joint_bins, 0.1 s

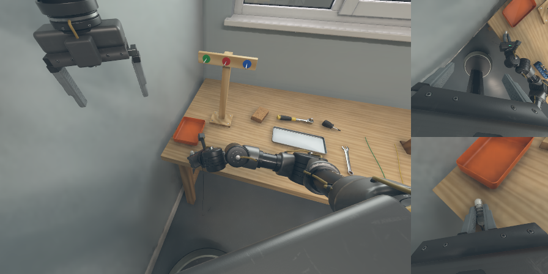R joints 37 29 -65 106 -24 -64 -100, 563 -103 17, 67 21 -71, 29 -96 0, 17. L joints 155 3 -132 101 -40 57 -170, 451 72 459, 0 0 -100, 0 -100 0, 110. Torso joints 759. Camera 125 -23 652, 63 -19 -75, -29 -96 0

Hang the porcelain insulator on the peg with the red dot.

127 127 136 132 114 125 135 0 128 128 128 128 128 128 128 255 128
